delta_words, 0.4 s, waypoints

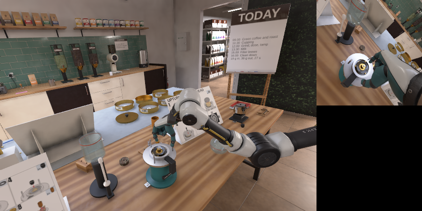R -3 378 526, -1 100 1, -84 -1 53, 41, tips 15 8 124, 15 85 126, 6 43 74, -10 41 66, -21 39 59. Base. Camera 1380, -3 37 93, 100 7 0

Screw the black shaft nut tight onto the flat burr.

R right 2 down 1 near 1 tipaway 0 open 1t500499500i500501500m500500501r500500500l500500500 B500500500
